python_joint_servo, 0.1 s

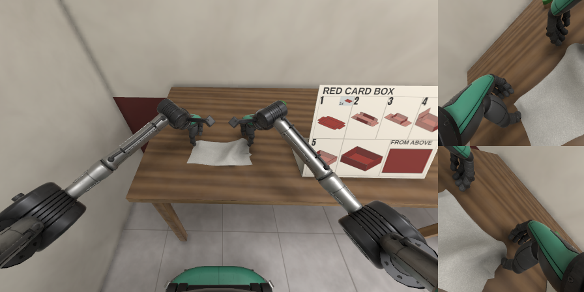R joints 40 21 -34 90 21 -73 22, 593 -113 833, 0 -2 -100, 98 20 0, 45, tips 15 16 124, 21 77 125, 4 77 125, -12 77 121, -28 79 109. L joints 49 26 -48 88 29 -69 31, 594 89 834, -1 0 -100, -97 22 1, 45, tips 15 -17 124, 21 -77 126, 4 -76 125, -12 -78 122, -27 -79 109. Torso joints 256. Base. Head 0 42. Camera 131 0 1306, 66 0 -75, 0 -100 0
right.servo_j([0.698, 0.358, -0.599, 1.573, 0.362, -1.275, 0.380])
right.gripper.move(0.045)
right.move_thumb(0.015, 0.016, 0.124)
right.move_index(0.021, 0.077, 0.125)
right.move_middle(0.004, 0.077, 0.125)
right.move_ring(-0.012, 0.077, 0.121)
right.move_little(-0.028, 0.079, 0.109)
left.servo_j([0.851, 0.454, -0.839, 1.543, 0.508, -1.202, 0.536])
left.gripper.move(0.045)
left.move_thumb(0.015, -0.017, 0.124)
left.move_index(0.021, -0.077, 0.126)
left.move_middle(0.004, -0.076, 0.125)
left.move_ring(-0.012, -0.078, 0.122)
left.move_little(-0.027, -0.079, 0.109)
torso.move(0.256)
base.move(0.000, 0.000, 0.000)
head.move(-0.001, 0.734)

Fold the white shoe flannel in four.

right.servo_j([0.699, 0.360, -0.597, 1.576, 0.365, -1.278, 0.379])
right.gripper.move(0.046)
right.move_middle(0.004, 0.077, 0.126)
left.servo_j([0.853, 0.454, -0.838, 1.544, 0.509, -1.205, 0.536])
left.move_thumb(0.015, -0.016, 0.124)
left.move_middle(0.003, -0.076, 0.125)
head.move(-0.003, 0.734)
